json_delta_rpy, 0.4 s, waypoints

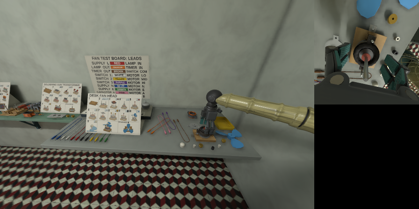R 718 -333 84, 0 0 -100, -100 6 0, 92. Base. Camera 142 0 557, 89 1 -46, 1 -100 0

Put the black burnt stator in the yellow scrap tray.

{"arm": {"position": {"x": 0.7, "y": 0.0, "z": -19.9}}, "base": {"forward": -0.1, "left": 0.0, "turn_left": 0.0}}
